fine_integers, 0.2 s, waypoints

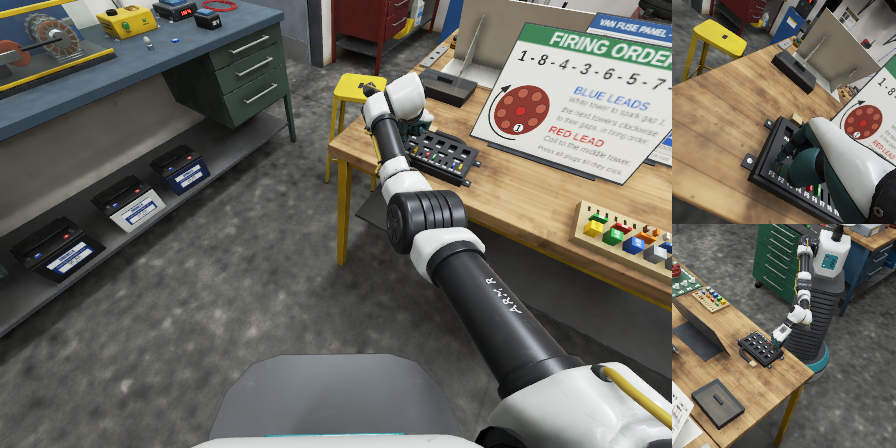R 744 -211 59, 6 -3 -100, 82 -58 7, 0, tips 15 38 124, 16 55 126, 7 44 74, -10 40 66, -22 39 59. Base. Camera 98 -1 531, 59 -1 -81, -1 -100 0
74447,-21119,5871,27414,14204,588,0,1515,3843,12441,1606,5537,12574,661,4353,7379,-952,4044,6562,-2153,3928,5914,0,0,0

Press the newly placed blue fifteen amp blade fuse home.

74128,-21327,4164,27582,14326,244,146,1323,3405,12532,1528,5742,12607,661,4353,7389,-958,4066,6541,-2122,3955,5939,21,-23,-1
